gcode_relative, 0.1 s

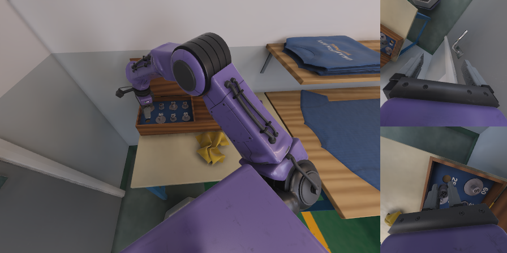R 596 -74 129, -1 14 -99, 100 1 -1, 23. L 471 351 491, 0 0 -100, 0 100 0, 94. Base. Head -31 54. Camera 113 -38 616, 50 -30 -81, -52 -85 0

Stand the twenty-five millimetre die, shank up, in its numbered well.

T1 G91 G1 X0.8 Y0.5 Z-7.8 A0.0 B-0.2 C0.2 S0.0
